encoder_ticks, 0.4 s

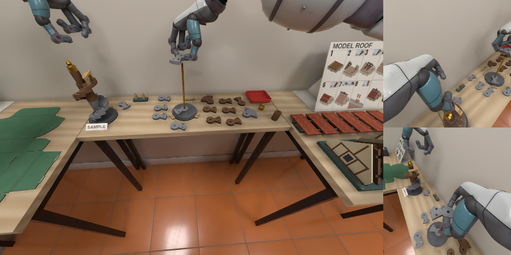R joints 138 41 -86 99 -78 60 -153, 760 -3 250, -19 22 -96, 78 63 -1, 18, tips 25 31 133, 26 85 136, 9 56 81. L joints 150 64 -95 91 110 -67 13, 793 337 305, -10 -27 -96, -94 35 0, 26, tips 24 -26 134, 25 -90 135, 8 -54 93. Torso joints 283. Base. Camera 256 -5 432, 68 -4 -73, -6 -100 0
3622,2512,1064,3175,1157,2735,303,18,25,31,133,26,85,136,9,56,81,3749,2772,965,3079,3301,1290,2193,26,24,-26,134,25,-90,135,8,-54,93,283,0,0,2048

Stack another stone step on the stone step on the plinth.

3589,2523,1057,3193,1129,2703,317,15,26,32,132,26,81,134,9,56,81,3749,2772,965,3079,3301,1290,2193,26,24,-26,134,25,-91,135,9,-54,93,283,0,0,2048
